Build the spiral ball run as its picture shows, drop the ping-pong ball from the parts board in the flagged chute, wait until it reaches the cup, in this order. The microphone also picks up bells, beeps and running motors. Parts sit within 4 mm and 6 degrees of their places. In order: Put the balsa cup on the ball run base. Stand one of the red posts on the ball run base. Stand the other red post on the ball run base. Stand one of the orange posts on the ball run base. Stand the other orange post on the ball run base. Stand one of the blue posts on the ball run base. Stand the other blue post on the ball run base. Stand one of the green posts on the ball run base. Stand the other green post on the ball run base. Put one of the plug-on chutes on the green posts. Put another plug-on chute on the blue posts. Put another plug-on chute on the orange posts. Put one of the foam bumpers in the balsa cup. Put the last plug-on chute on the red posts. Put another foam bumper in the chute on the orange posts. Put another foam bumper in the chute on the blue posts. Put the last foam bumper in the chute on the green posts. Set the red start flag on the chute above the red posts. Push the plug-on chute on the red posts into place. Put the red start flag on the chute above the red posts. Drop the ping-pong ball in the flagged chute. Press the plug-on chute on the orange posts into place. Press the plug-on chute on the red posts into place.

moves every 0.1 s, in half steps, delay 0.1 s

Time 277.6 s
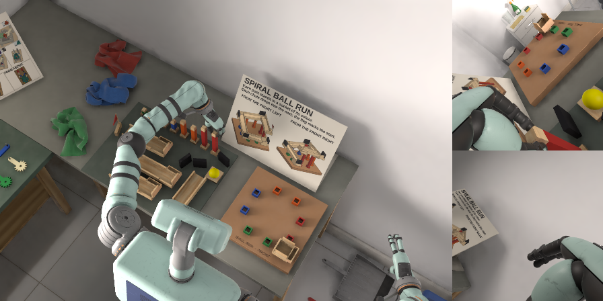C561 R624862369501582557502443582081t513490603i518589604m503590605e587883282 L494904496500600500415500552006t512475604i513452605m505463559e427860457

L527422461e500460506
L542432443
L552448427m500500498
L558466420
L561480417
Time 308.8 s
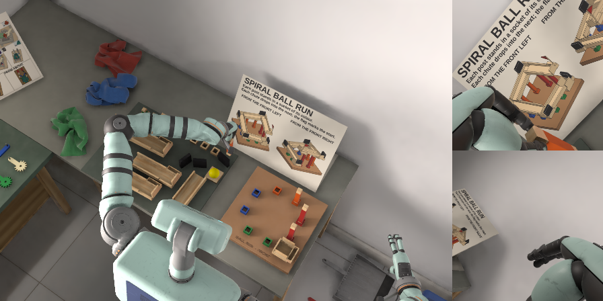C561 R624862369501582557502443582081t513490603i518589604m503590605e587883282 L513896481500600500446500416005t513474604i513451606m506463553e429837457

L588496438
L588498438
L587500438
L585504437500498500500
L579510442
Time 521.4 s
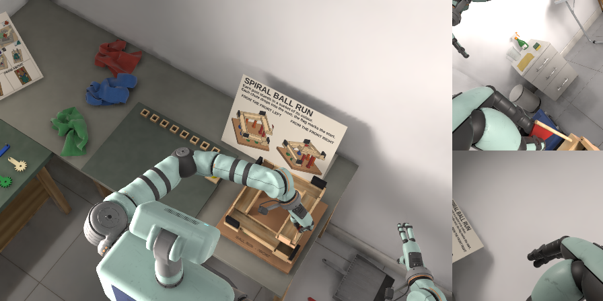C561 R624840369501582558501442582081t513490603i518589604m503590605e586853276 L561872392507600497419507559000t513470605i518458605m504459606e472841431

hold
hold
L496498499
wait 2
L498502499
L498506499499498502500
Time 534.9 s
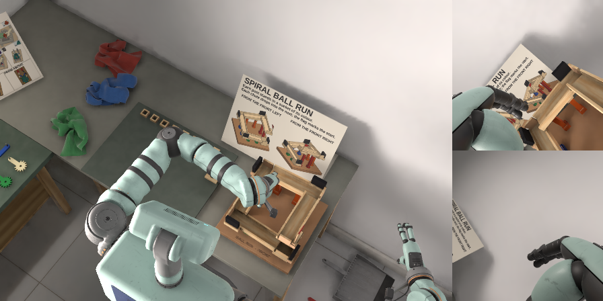C561 R624840369501582558502442582081t513490603i518589604m503590605e586853276 L536860416498600501446500416081t512510603i518412604m503411605e464825439

Lm500499500
hold
hold
hold
hold
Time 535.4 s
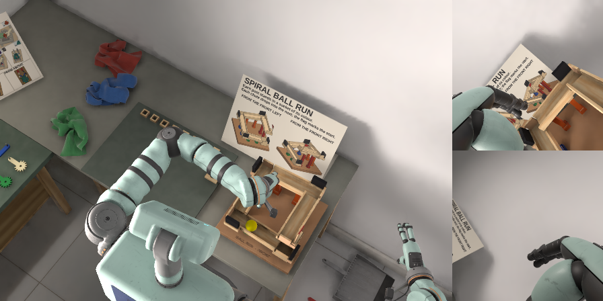C561 R624840369501582558502442582081t513490603i518589604m503590605e586853276 L536860416498600501446500416081t512510603i518411604m503410605e464825439

hold
hold
hold
hold
hold
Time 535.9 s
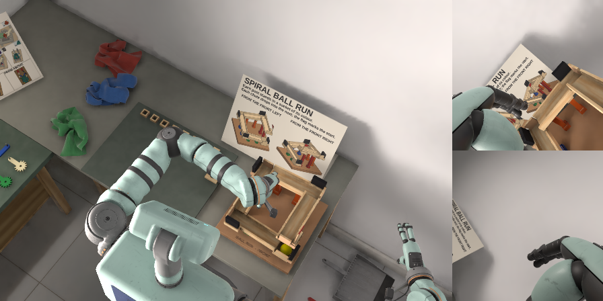C561 R624840369501582558502442582081t513490603i518589604m503590605e586853276 L536860416498600501446500416081t512510603i518411604m503410605e464825439

hold
L514514516t500496501i500505501m500505500
L532532535
L544542547t500495501i500505501m500505500
L548548552499500498500t500496501m500499500
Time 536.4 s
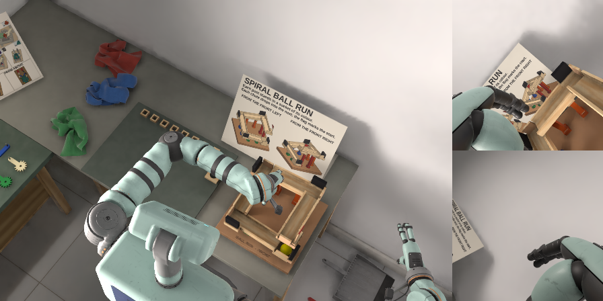C561 R624840369501582558502442582081t513490603i518589604m503590605e586853276 L543867422497600501446499416079t513507604i518416605m503415605e465832437

L550552554t500494501i500503501m500501500
L550552554501500496500t500498500i500502500m500502500
L548552554t500498500i500501500m500501500
L546554553t500495501i500503500m500502500
L543556548501500496500t500501500i500499500m500501500
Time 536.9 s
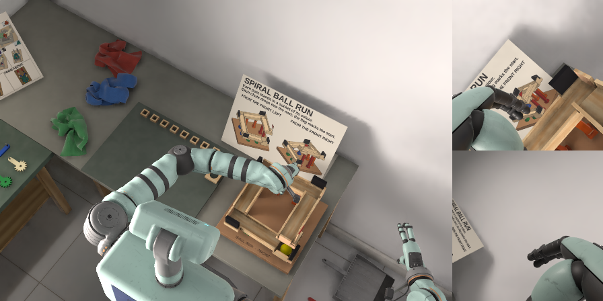C561 R624840369501582558502442582081t513490603i518589604m503590605e586853276 L558882437498600499447498415072t513502605i518419606m503416605e471841431

L538556543t500496500i500502500m500502500
L527554532t500503499i500499499
L515548521t500499500i500502500
L506528510t500503500i500498500
Lt500502500i500499500
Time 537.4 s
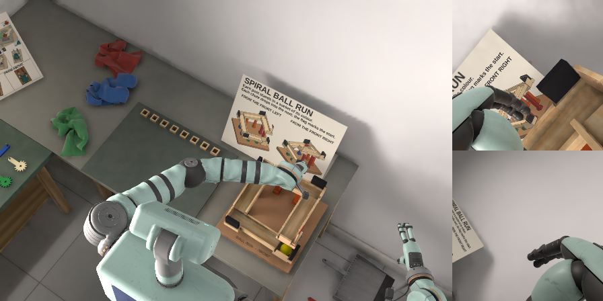C561 R624840369501582558502442582081t513490603i518589604m503590605e586853276 L565896445499600499447499415070t513501605i518420606m504418605e477845424

hold
hold
L498508499495498503500t500499500i500502500m500503500
L499518502489498503500t500497500i500505500m500505500
L499520502491498502500
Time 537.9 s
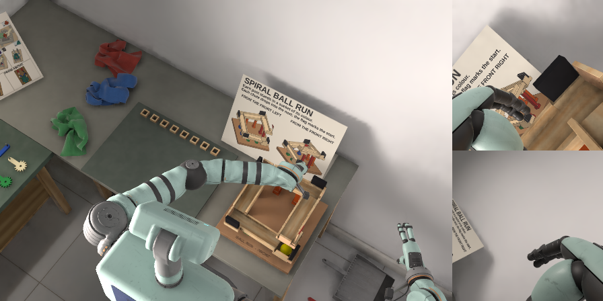C561 R624840369501582558502442582081t513490603i518589604m503590605e586853276 L565898445498600495447495415069t513502605i518421605m504420605e479846422

L498520499498500501500t500497500i500504500m500505500
L496516499t500497500i500505500m500505500
L496510499i500505500m500505500
L496504499t500498500i500505500m500505500
Lt500498500i500505500m500505500
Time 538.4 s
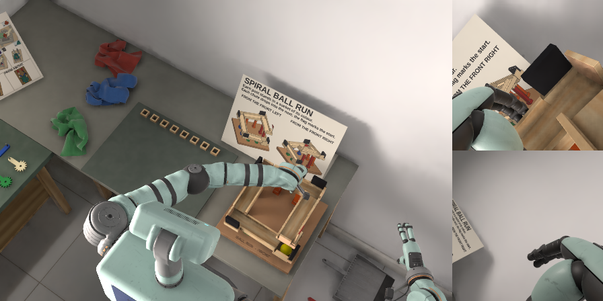C561 R624840369501582558501442582081t513490603i518589604m503590605e586853276 L565903445497600494448493415057t513497605i518428605m504427605e480847420

Li500505500m500505500
Lt500498500i500505500m500505500
Lt500502500i500500499m500501500
Lt500497500i500501500
Lt500491500i500504500m500501499
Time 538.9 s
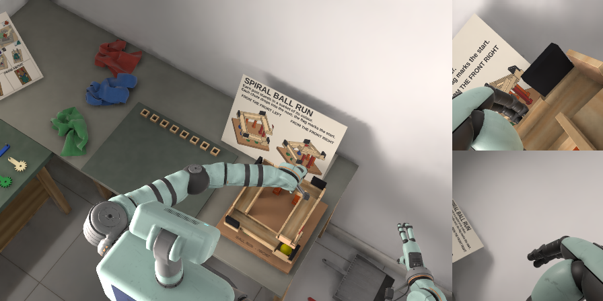C561 R624840369501582558502442582081t513490603i518589604m503590605e586853276 L565903445497600494447494415055t513498605i518431605m504431605e480847420

Lt501488500i500507500m500502499
Lm500503499
Li500508499m500505500
Lt500490500
hold
L495496497
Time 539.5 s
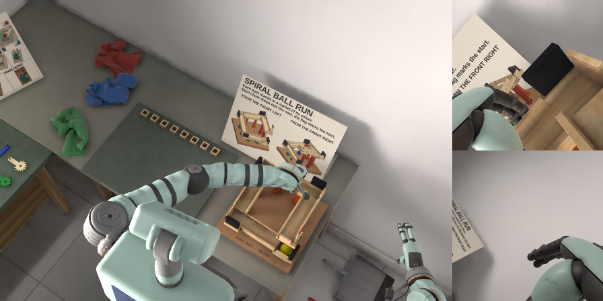C561 R624840369501582558502442582081t513490603i518589604m503590605e586853276 L565903445497600494447494415052t513496605i518432605m504432605e480847420

hold
hold
hold
L494494498503500497500
L494494498508500494500
L494496498508500494500
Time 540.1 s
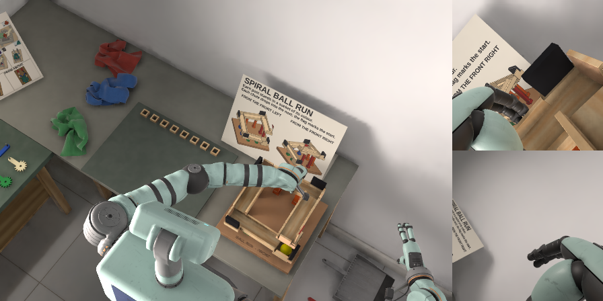C561 R624840369501582558502442582081t513490603i518589604m503590605e586853276 L565903445499600496447496415052t513496605i518432605m504432605e478848422

L495496497505500495500
L497498497
hold
hold
hold
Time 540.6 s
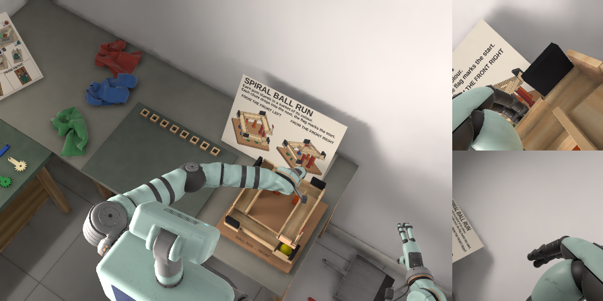C561 R624840369501582558502442582081t513490603i518589604m503590605e586853276 L565903445501600500447500415052t513496605i518432605m504432606e477849422

Lt501492500i500505499m500503499
L496494499t500497500i500502500m500501500
Lt500501500i500499500m500499500
L496494499t500501500i500498500m500498500
L496492499t500502500i500498500m500498500
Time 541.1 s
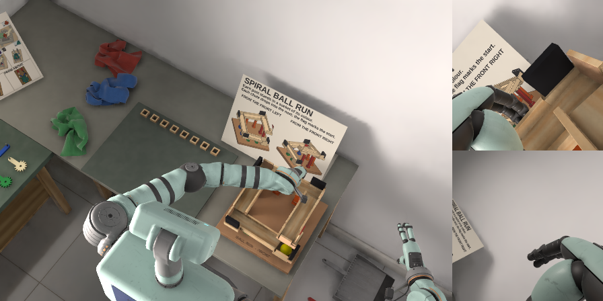C561 R624840369501582558501442582081t513490603i518589604m503590605e586853276 L565902445501600500447500415055t513498605i518431605m504431606e477849423

L496486499t500502500i500497500m500497500
L497460497500504500500t500505500i500493500m500493500
L496434491500510500500t500507500i500489500m500489500e492472523
L495436480500522500500t500504500e485474527
L494450474500532500500t500501500e482484522
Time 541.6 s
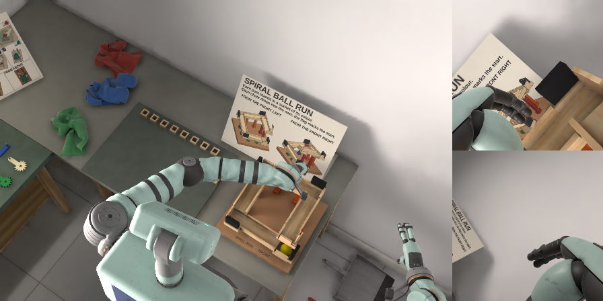C561 R624840369501582558502442582081t513490603i518589604m503590605e586853276 L565892442501600500440501420072t513505605i518420605m504420606e474845427

L497464472500536500500t500498500e483488518
L495474470500538500500
L495480470500538500500
L497482470498536499500
L497486472498536501500
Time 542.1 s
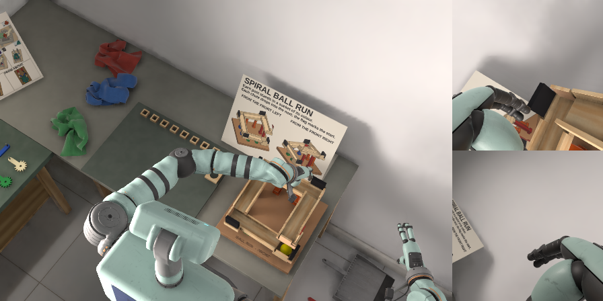C561 R624840369501582558502442582081t513490603i518589604m503590605e586853276 L564885435501600500416501446072t513503605i518419605m504419605e470843432

L495488470499538502500
L495488470500536500500
L495488472498536499500
L495490472498536499500
L495492470500536500500
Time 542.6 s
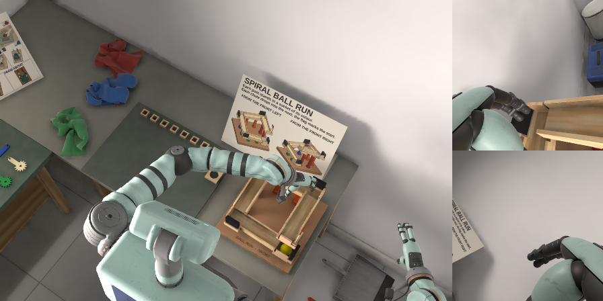C561 R624840369501582558502442582081t513490603i518589604m503590605e586853276 L564883427501600499402500479072t513503605i518419605m504419605e467843434

L495492470500538500500
L495492470500538500500
L495494470500536500500
L497496470500536500500
L497496470500536500500
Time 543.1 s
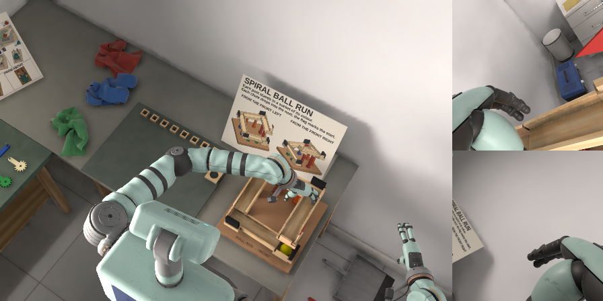C561 R624840369501582558502442582081t513490603i518589604m503590605e586853276 L564882418500600500401500515072t513503605i518419605m504419605e468844433

L495498472500536500500
L495500472500536500500
L495504470500536500500
L494518474500532500500
L495526478500526500500
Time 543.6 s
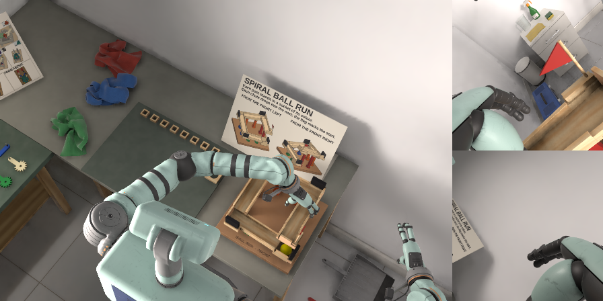C561 R624840369501582558502442582081t513490603i518589604m503590605e586853276 L563884411500600500412500547072t513503605i518419605m504419605e471847430

L497516487500516500500
hold
hold
hold
L500508500502500507500t500496500i500506500m500504500
L502518499507500512500
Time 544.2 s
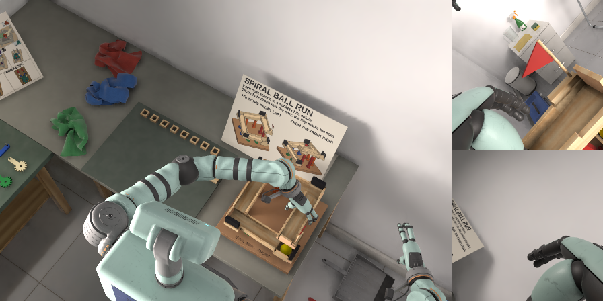C561 R624840369501582558501442582081t513490603i518589604m503590605e586853276 L563887409499600500415499553072t513503605i518419605m504419605e473848427

L501522496i500506500m500505500
L498522499t500497500i500506500m500505500
L496516499t500497500i500506500m500505500
L496510499500500500500t500497500i500506500m500505500
L496504499t500497500i500505500m500505500
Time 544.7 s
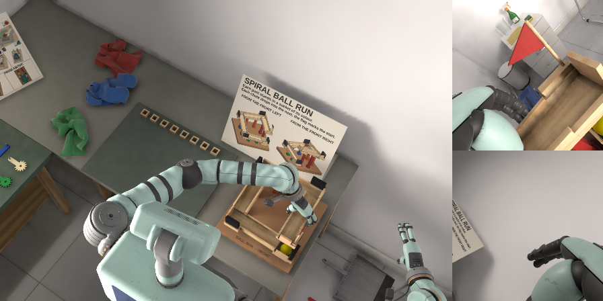C561 R624840369501582558501442582081t513490603i518589604m503590605e586853276 L563893409494600503416494553057t513497605i518430605m504427605e474849425

Lt500497500i500502500m500505500
Lt500501500i499500500m500505500
Lm500505500
Lt500497500i500502500m500500499
Lt500491500i500505500m500500499
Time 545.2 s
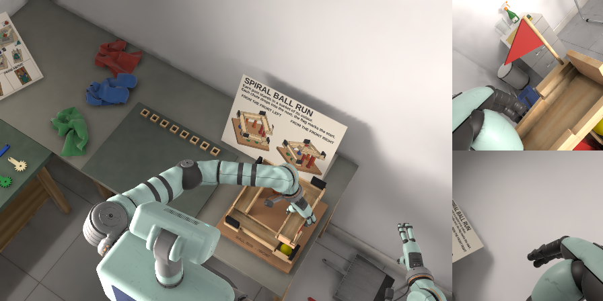C561 R624840369501582558502442582081t513490603i518589604m503590605e586853276 L563894409494600503416494553055t513498605i517430605m504432606e474850425

Lt500486500i500508500m500501500
Lt500488500m500503500
Lm500505500
Li500508499m500505499
Lt501489500
L496496501499498498500i500508499
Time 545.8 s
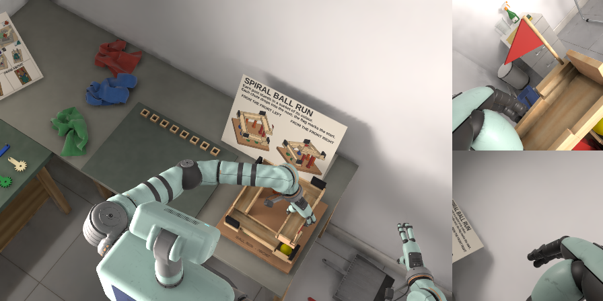C561 R624840369501582558502442582081t513490603i518589604m503590605e586853276 L563894409494600503415494553052t512496605i518432605m504431605e474850425

L496496501497498495500
L494496498498500493500
L494496498497500495500
L496496501497500497500
L498498499
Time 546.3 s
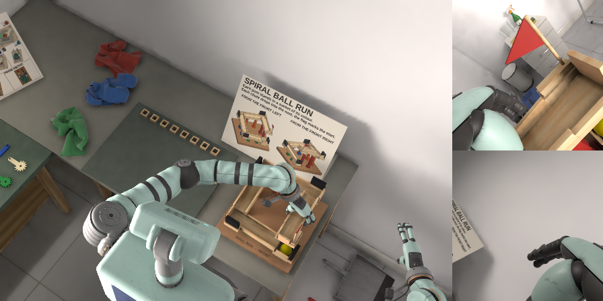C561 R624840369501582558501442582081t513490603i518589604m503590605e586853276 L563894409498600501415498552052t513496605i518432605m504431605e472851426

hold
L496498499
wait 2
L496496499t500491500i500506500m500503500
Lt500497500i500502500m500501500
L498494499t500501500i500499500m500499500
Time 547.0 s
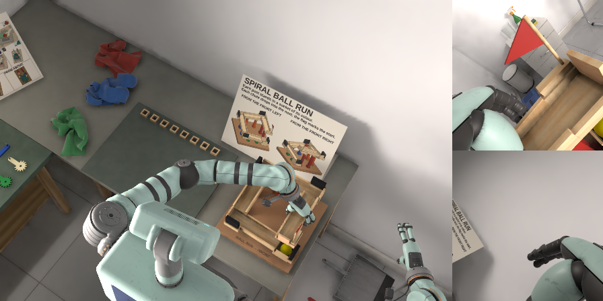C561 R624840369501582558502442582081t513490603i518589604m503590605e586853276 L563894409499600500415499553052t513496605i518432605m504431605e472852426

Lt500501500i500499500m500499500
L496492499t500502500i500498500m500498500
L496486499t500502500i500498500m500497500
L496460499t500506500i500493500m500493500
L496430501t500505500i500491500m500491500
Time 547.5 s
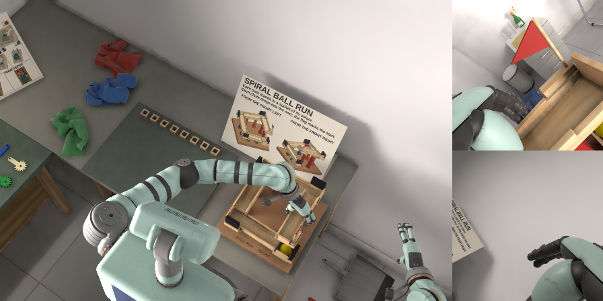C561 R624840369501582558502442582081t513490603i518589604m503590605e586853276 L563891409498600500415499553058t513499605i518429605m504428605e472849427

L485412509t500502500
L471404517t500499500
L453410529
L440420540
L435432545
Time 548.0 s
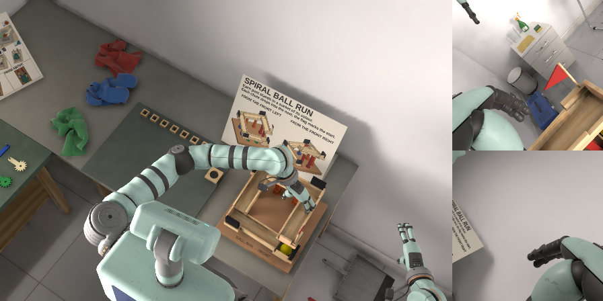C561 R624840369501582558501442582081t513490603i518589604m503590605e586853276 L556868415499600501415499552069t513501605i518421606m504420605e465838437

L435444543
L445472535
L458498526
L476504514
hold
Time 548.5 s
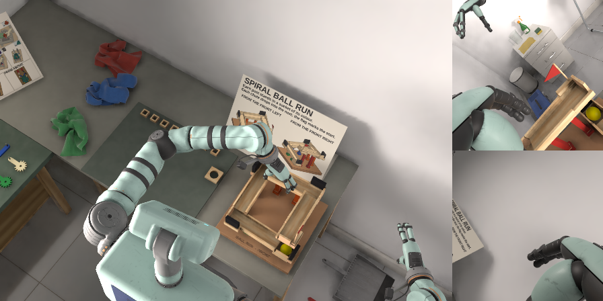C561 R624840369501582558501442582081t513490603i518589604m503590605e586853276 L542860425499600500415499552069t513501605i518421606m504420605e454836443

hold
hold
hold
Lt500503500i500496500m500497500
Lt500509499i500493500m500491500
Li500492499m500491500
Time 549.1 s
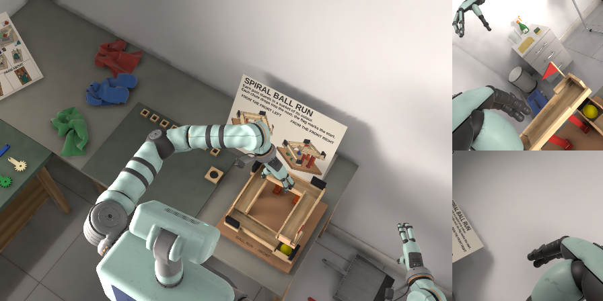C561 R624840369501582558502442582081t513490603i518589604m503590605e586853276 L542860425499600500415499553072t513503605i518418606m504419605e454836443

Li500494499
hold
hold
hold
hold
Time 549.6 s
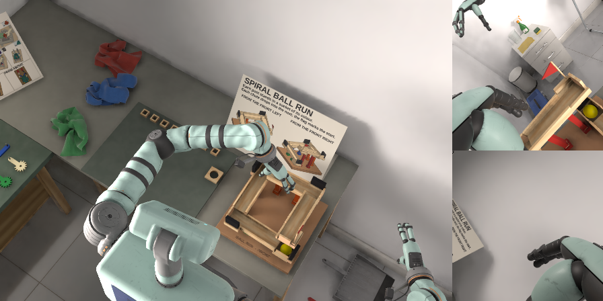C561 R624840369501582558502442582081t513490603i518589604m503590605e586853276 L542860425499600500415499553081t513510603i518412605m504411605e454836443

hold
hold
hold
hold
hold
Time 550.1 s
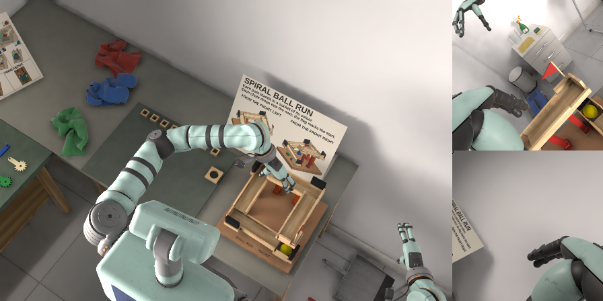C561 R624840369501582558502442582081t513490603i518589604m503590605e586853276 L542860425499600500415499553081t513510603i518412605m504411605e454836443

hold
hold
hold
hold
hold
